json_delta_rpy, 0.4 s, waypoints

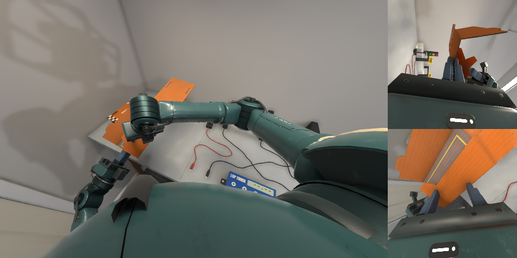R 443 52 207, 44 22 -87, 17 -97 -16, 65. L 444 114 163, 63 -73 26, -17 19 97, 1. Base. Camera 103 -25 588, 62 -22 -75, -33 -94 0

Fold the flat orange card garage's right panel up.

{"right": {"position": {"x": -4.9, "y": -37.7, "z": 49.7}, "rotation": {"roll": -4.9, "pitch": -0.2, "yaw": -3.0}}, "left": {"position": {"x": -1.3, "y": -0.5, "z": 0.6}, "rotation": {"roll": 0.1, "pitch": -0.2, "yaw": -0.1}, "grip": 0.00}, "base": {"forward": 0.0, "left": 0.1, "turn_left": 0.0}}
